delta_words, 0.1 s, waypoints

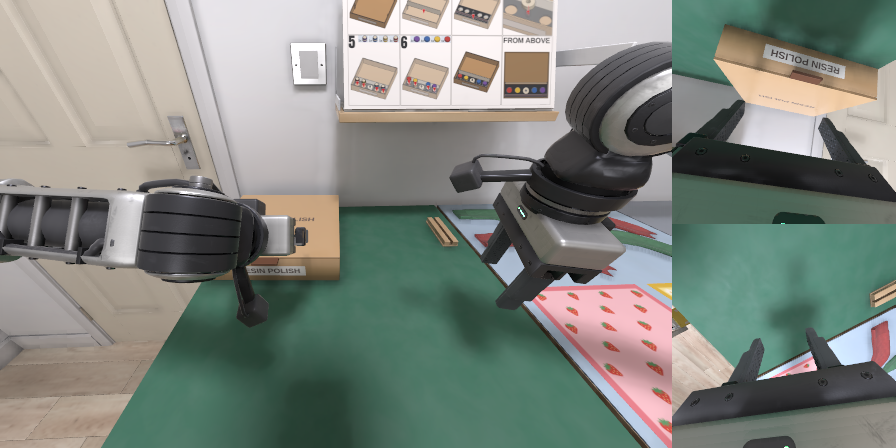R 216 219 210, 3 99 16, 19 -17 97, 59. L -112 224 304, -2 60 80, -100 0 -3, 104. Base. Head 3 33. Camera 366, 0 55 84, 100 0 0

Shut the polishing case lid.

R away 1 tipaway 0 L right 4 up 13 near 7 tipnear 7 B500500500 E504500
